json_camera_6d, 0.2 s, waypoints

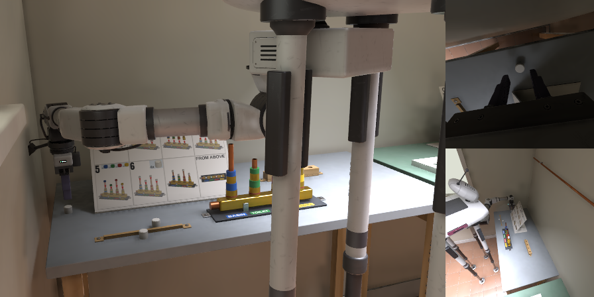R -443 125 1229, 2 97 25, -35 -23 91, 40. Base. Camera 1292, -2 -97 -24
{"arm": {"position": [-0.443, 0.125, 1.229], "rotation": [-0.938, 0.107, -0.329, -0.346, -0.228, 0.910], "gripper": 0.040}, "base": [0.000, 0.000, 0.000]}

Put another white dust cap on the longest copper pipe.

{"arm": {"position": [-0.445, 0.162, 1.239], "rotation": [-0.938, 0.108, -0.329, -0.345, -0.228, 0.910], "gripper": 0.039}, "base": [0.000, 0.000, 0.000]}
